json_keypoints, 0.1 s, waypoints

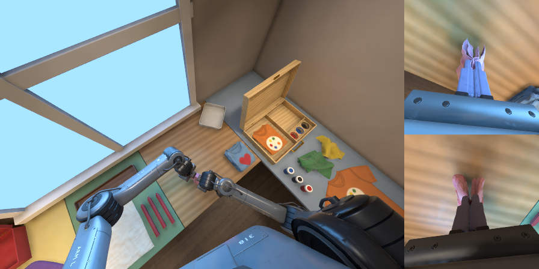R 259 -58 132, 6 5 -100, -58 81 0, 5. L 335 -2 133, -7 -5 -100, 58 -81 0, 4. Base. Head -25 67. Camera 213 -24 966, 36 -17 -92, -42 -91 0
{"right": {"points": [251.5, -63.7, 251.3, 266.3, -67.8, 131.6, 251.7, -47.4, 131.8]}, "left": {"points": [342.9, 3.1, 252.3, 341.7, -12.2, 132.7, 327.8, 7.4, 132.7]}, "base": [0.0, 0.0, 0.000], "head": [-0.429, 1.162]}

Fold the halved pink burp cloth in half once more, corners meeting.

{"right": {"points": [273.5, -68.7, 253.4, 289.0, -71.0, 133.7, 269.4, -53.1, 133.8]}, "left": {"points": [349.2, 14.4, 253.9, 350.0, 0.3, 134.3, 334.7, 14.3, 134.3]}, "base": [0.1, 0.0, 0.000]}
